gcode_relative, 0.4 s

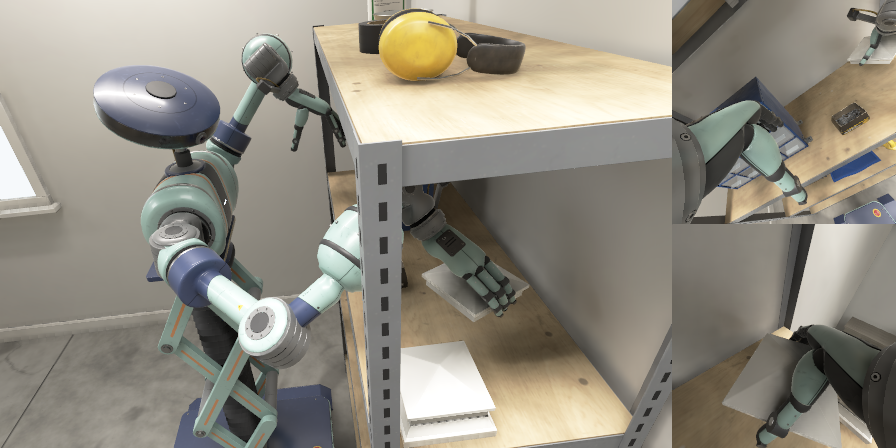R 643 -410 1223, 37 17 -91, 42 -91 1, 96, tips 16 -28 114, 21 120 114, 4 116 119, -12 123 110. L 384 -31 1382, 0 0 -100, -100 0 0, 96, tips 15 12 123, 21 -106 124, 4 -106 125, -13 -107 122. Camera 370 -977 1721, 4 86 -51, 99 -9 -8

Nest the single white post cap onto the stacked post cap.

T1 G91 G1 X-48.9 Y-71.8 Z-1.0 A0.1 B0.2 C-12.3 S96.0
T1 M100 (thumb) 0.3 -0.9 -1.1
T1 M100 (ring) -0.9 -1.3 1.0
